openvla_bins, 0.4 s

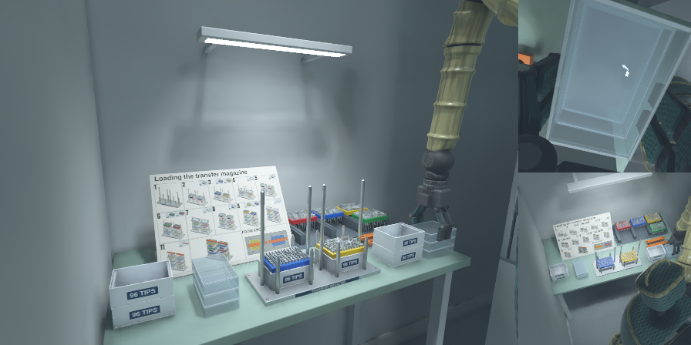R 554 190 917, 0 98 19, 40 17 -90, 81. Base. Camera 423, 0 -98 -18

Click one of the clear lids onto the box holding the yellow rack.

128 123 127 128 128 128 156 128 128 128
